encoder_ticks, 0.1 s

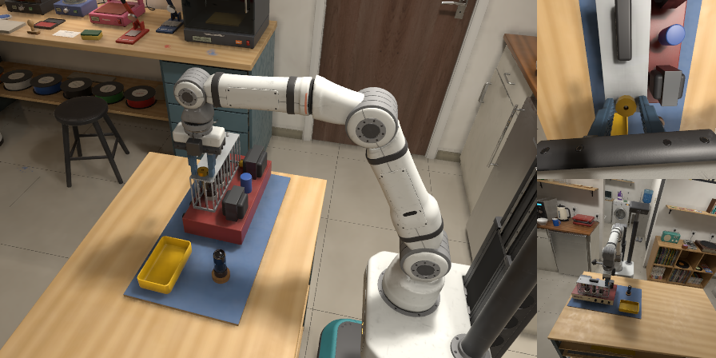R joints 1 23 71 -1 86 88, 623 -11 1052, 0 -1 -100, -100 -1 0, 34. Torso joints 339. Base. Camera 315 731 1698, 14 -75 -65, -98 -21 2
2059,2310,2855,2042,3028,3055,34,339,0,0,2048

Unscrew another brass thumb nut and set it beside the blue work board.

2061,2310,2855,2046,3026,3399,34,339,0,0,2048
